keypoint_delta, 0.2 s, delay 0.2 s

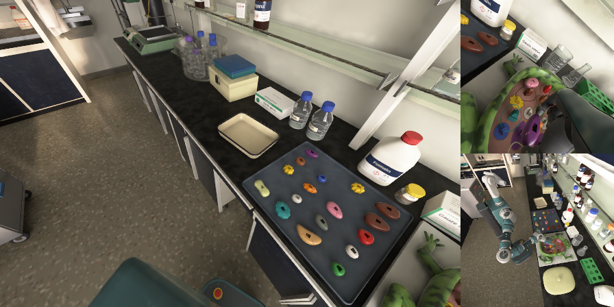R 516 520 -79, 0 100 2, 83 -1 56, 38, tips 15 9 125, 15 79 125, 6 44 65, -10 42 58, -22 41 53. Base. Head 27 49. Camera 602, 0 76 65, 100 0 0

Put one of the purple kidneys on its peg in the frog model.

R499520500512500508488500491t500507500i501493500m500500500r500499500l501499501 B500500500
